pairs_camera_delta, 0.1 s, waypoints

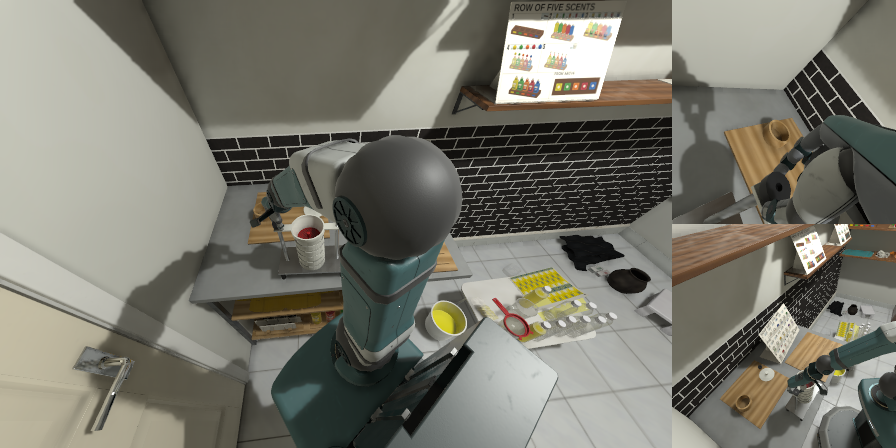R -188 -2 713, 0 66 75, -55 -63 55, 14, tips 11 26 124, 18 66 125, 6 45 69. Base. Head -39 49. Camera 1598, 0 -66 -75

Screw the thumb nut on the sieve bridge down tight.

position x=+0 y=+0 z=-1 rotation rx=+0.2 ry=-0.1 rz=-0.5 grip=-14 thumb thumb_x=+6 thumb_y=-1 thumb_z=+0 index index_x=-3 index_y=+1 index_z=+0 middle middle_x=+0 middle_y=+0 middle_z=-1 | base forward=-1 left=+0 turn_left=+0.0 | head pan=+0.5 tilt=+0.1
